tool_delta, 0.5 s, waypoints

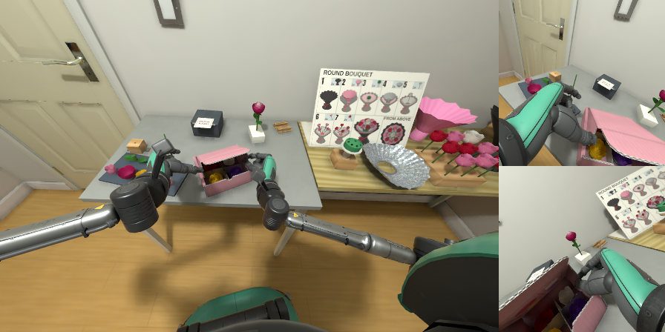R 8 394 381, -65 36 67, 65 -19 73, 0, tips 15 39 125, 16 55 126, 7 44 68, -10 41 61, -22 40 55. L -166 350 328, 43 62 65, 79 10 -61, 57, tips 15 3 125, 15 -96 125, 7 -43 74, -10 -40 66, -21 -39 59. Base. Camera 488, 3 75 66, 100 -3 0

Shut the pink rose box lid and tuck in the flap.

R500500500500500500500t500505498i501493497m500500499r500500500l500500500 L546488491466473509499t500500500i500499500m500500499l500500500 B500500500
